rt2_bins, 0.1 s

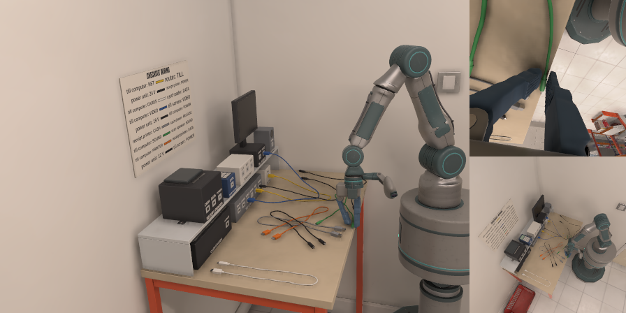R 290 284 829, -8 20 -98, -99 -11 6, 13. Base. Camera -48 1744 1594, 46 -83 -31, -88 -46 -8

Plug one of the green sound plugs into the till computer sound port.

0 128 128 128 138 129 127 219 128 128 128
